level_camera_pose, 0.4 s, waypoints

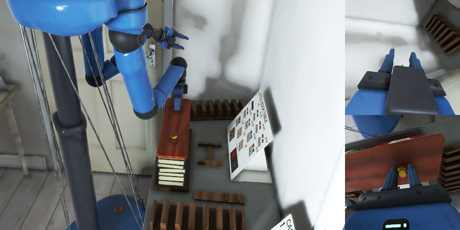R 41 974 1503, 0 100 0, 9 0 100, 29. L 67 734 1719, 82 42 39, -39 91 -16, 43. Base. Camera 1209, 1 57 82, 100 -2 0
R510744626500600500509500600029 L517684680582542539461591484043 B500500500

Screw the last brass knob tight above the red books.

R510744626500600500581500559022 L517684680581543539460590483043
